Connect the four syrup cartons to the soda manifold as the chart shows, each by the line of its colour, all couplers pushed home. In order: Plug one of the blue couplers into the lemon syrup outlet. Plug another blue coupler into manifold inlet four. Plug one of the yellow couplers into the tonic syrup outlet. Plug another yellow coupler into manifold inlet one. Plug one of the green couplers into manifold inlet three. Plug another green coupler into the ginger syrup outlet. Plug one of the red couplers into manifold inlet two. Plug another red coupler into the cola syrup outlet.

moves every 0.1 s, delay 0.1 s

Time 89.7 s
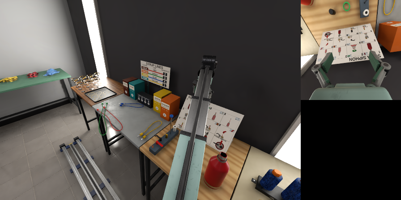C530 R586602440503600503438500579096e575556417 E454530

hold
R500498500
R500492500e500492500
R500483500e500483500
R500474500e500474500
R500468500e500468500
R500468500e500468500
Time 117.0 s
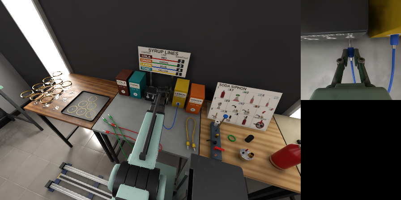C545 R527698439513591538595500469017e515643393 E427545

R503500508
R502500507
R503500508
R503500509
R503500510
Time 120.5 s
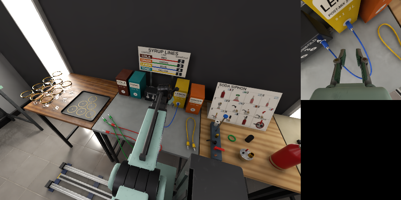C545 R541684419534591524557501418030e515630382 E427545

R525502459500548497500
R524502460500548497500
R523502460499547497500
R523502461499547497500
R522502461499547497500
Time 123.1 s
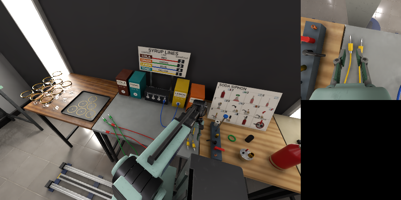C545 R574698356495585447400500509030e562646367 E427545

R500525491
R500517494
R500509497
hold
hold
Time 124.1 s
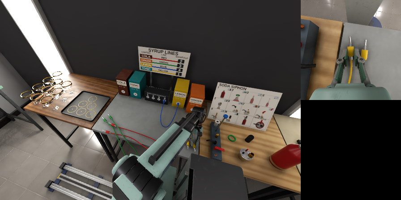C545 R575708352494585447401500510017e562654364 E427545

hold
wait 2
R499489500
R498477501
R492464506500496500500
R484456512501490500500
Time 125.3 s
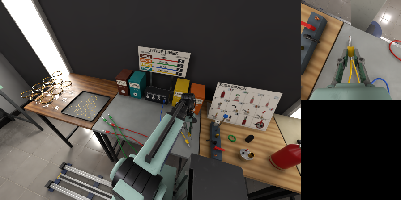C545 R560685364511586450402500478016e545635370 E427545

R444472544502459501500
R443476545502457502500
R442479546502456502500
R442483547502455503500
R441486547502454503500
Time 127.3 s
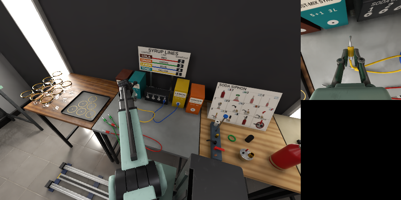C545 R464689443516593534591499458017e461633398 E427545

R487525532500490501500
R496518521
R500512513
R501507507
R502505505
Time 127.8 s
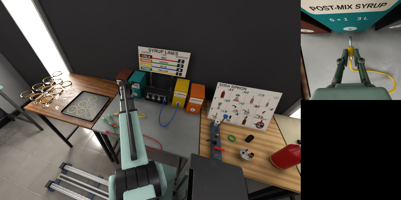C545 R459698454511593535595500470017e458641410 E427545

hold
hold
hold
hold
R500500501499500500500
R501500503498499501500
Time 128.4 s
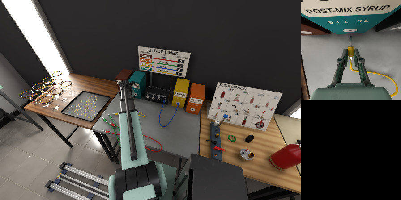C545 R459699455511593535595500470017e458642411 E427545

R502500505
R503500507497499501500
R503499507497499501500
R502499507
R502500506498500501500
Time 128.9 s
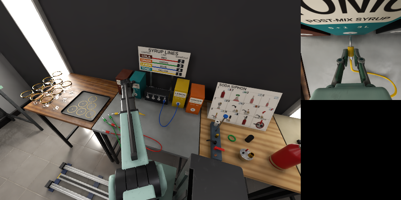C545 R460699457510594532596500471017e460642415 E427545

R502500507
R502500507
R502500507
R503501508
R502501507
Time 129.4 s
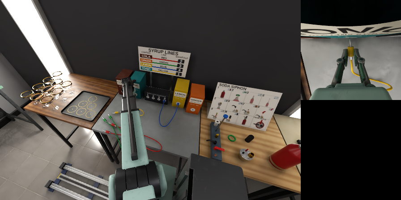C545 R461698460509595530596500471017e461642418 E427545

R502500507
R503500509
R503501510
R503501511
R503502510
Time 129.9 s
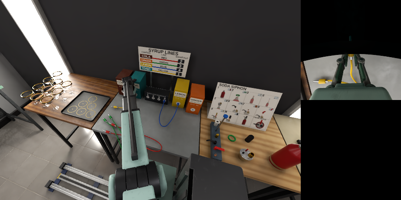C545 R462698462509595530596500471017e461641421 E427545

R503502511
R504502513
R504502514
R505502515
R504503515
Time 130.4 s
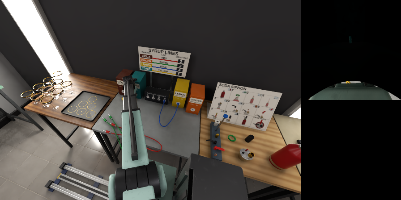C545 R462698465509595529596500471017e462641424 E427545

R504503514
R504503514
R505503515
R505503516
R505503516
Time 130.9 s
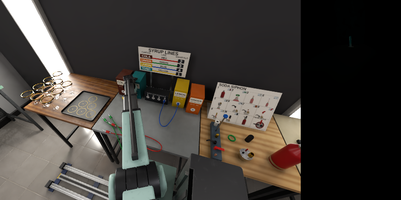C545 R463698467508596528596500471017e463641427 E427545

hold
hold
hold
hold
R502502506501500500500
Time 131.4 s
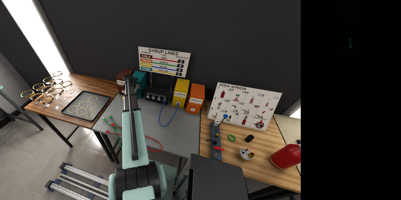C545 R463698468509595529596500471016e463641427 E427545

R500501501500500500513
R500500500
hold
hold
hold
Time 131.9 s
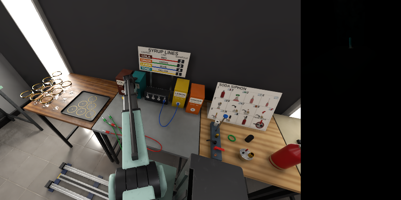C545 R463698467509595529596500471030e462641426 E427545

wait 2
R499491497
R497480494
R492469490500498500500
R487466488502494500500
R479471489505486499500
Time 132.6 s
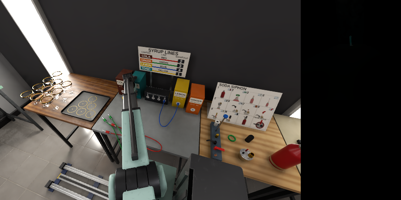C545 R462693465509595529596500471030e462636424 E427545

R472481489509476499500
R466492491512468499500
R462501493515463500503
R462510495515462501500
R464515498514463503500
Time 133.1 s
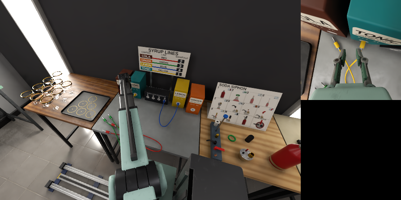C545 R450685461497591542600500506030e458632413 E427545

R472518500511471503500
R480518502507480503500
R488516503504490502500
R494513503
R497509503
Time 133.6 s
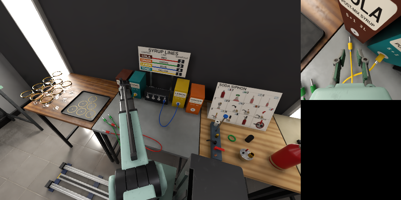C545 R439692461476583550590500544033e458641408 E427545

R499507502
hold
hold
hold
hold
R498513504
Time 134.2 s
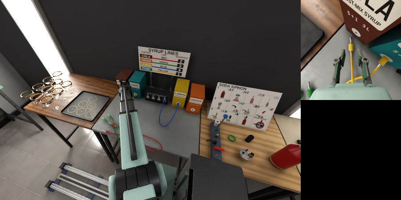C545 R438695462475583550590500544033e458644409 E427545

R495526508
R493535511
R494533510
R496525508
R497517505
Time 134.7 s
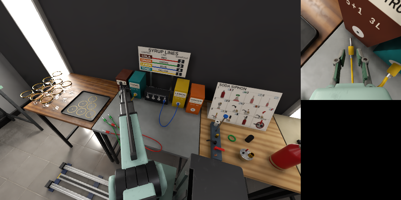C545 R436705465475583550590500544033e456652412 E427545

hold
R499503501
hold
R500501500500500500467
hold
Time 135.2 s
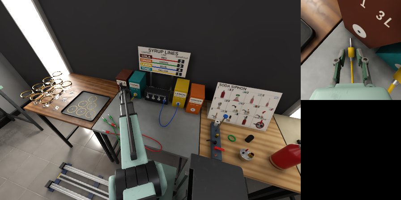C545 R436708466475583550590500544033e456656414 E427545

hold
hold
hold
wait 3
R503490495
R506478490
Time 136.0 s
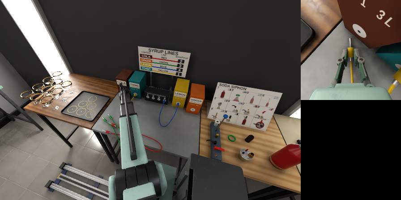C545 R436708466475583550590500544017e456656414 E427545

R513462482500504500500
R521451475500510500500
R533448470500517500500
R544451468500523500500
R556462467500528500500
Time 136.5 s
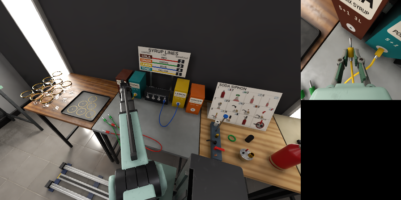C545 R444691457482583553595500533017e459643405 E427545

R564474467500531500500
R569490467500532499500
R570504468500532499500
R569520477500529499500
R563532487501525499500
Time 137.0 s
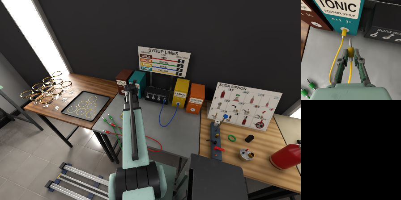C545 R471684443506583556599500489017e471634388 E427545

R548536502500518499500
R531533512
R516524515
R508516512
R503509508500501500500
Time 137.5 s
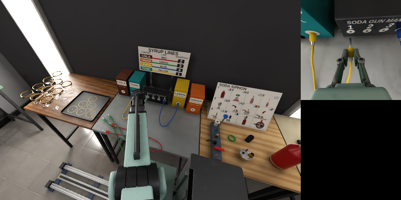C545 R488697445518583553595500469017e480645389 E427545

R501505505
hold
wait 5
R500500501
R501500503
R502500505
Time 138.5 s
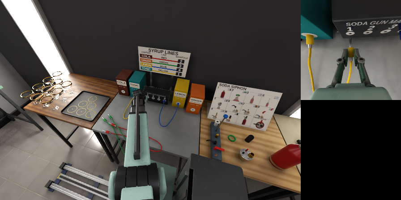C545 R488699447518583553595500469017e480647392 E427545

R502499506
R503499506
R503499506
R503500507
R502500507
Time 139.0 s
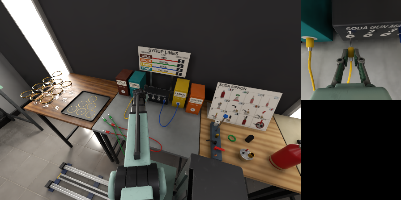C545 R489698449518583553595500469017e481647394 E427545

R502500507
R502500507
R502500507
R502500507
R502500507
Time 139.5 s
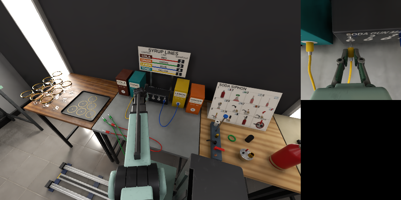C545 R490698452518583553595500469017e481647397 E427545

R503500508
R503500510500499500500
R503501509
R503501509
R503501511
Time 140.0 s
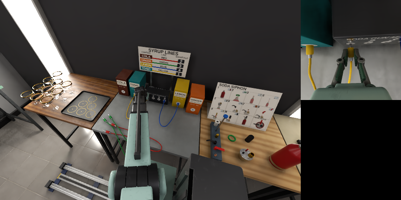C545 R491698454517583553595500469017e482647400 E427545

R503501512
R504501514501500500500
R504501512
R503501512
R503501512
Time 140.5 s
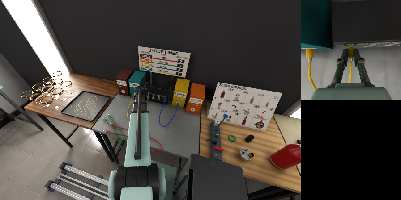C545 R492698457517583552595500469017e483647403 E427545

R504501514
hold
hold
hold
hold
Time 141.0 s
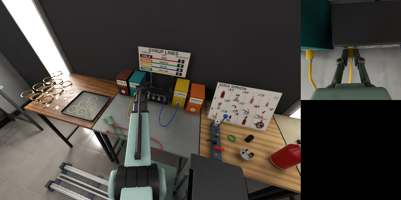C545 R492698458517584551595500469017e484646405 E427545

R501501506501500499500
R500500501500500500513
R500500500
hold
R499500499
hold
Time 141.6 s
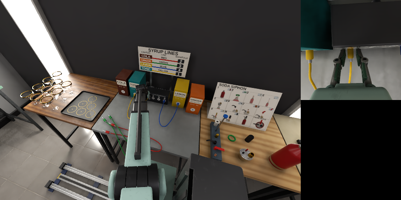C545 R492698457516585550595500469030e484646404 E427545

hold
hold
hold
R499493497
R498483493
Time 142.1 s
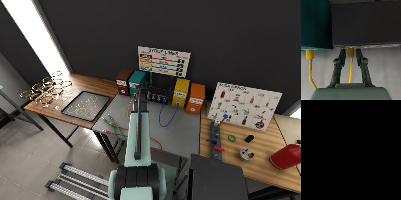C545 R492698457517585551595500469030e483646403 E427545

R496468486
R494457481
R493454480
R494458482
R496469486
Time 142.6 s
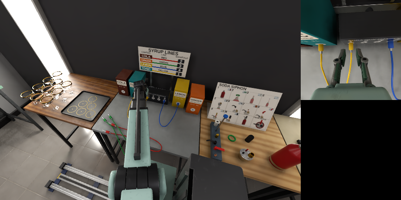C545 R490683451516585551595500469030e482635398 E427545

R498478491
R499488495
hold
hold
hold
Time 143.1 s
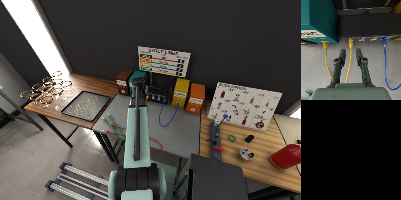C545 R489676447517585551595500469030e481627394 E427545

B499500500
B494500500
B483500500
B470500500
B459500500
B450500500
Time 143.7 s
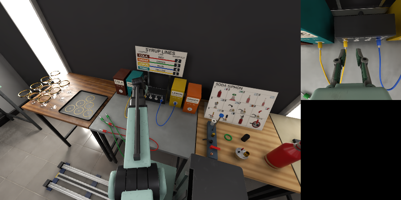C545 R489676447517585551595500469030e479627394 E427545

B442501500
B437501500
B434500500
B434500500
B436501500
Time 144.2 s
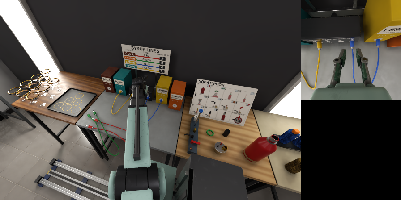C545 R489676447517585551595500469030e478627394 E427545

B441501500
B448500500
B457500500
B467501500
B478501500
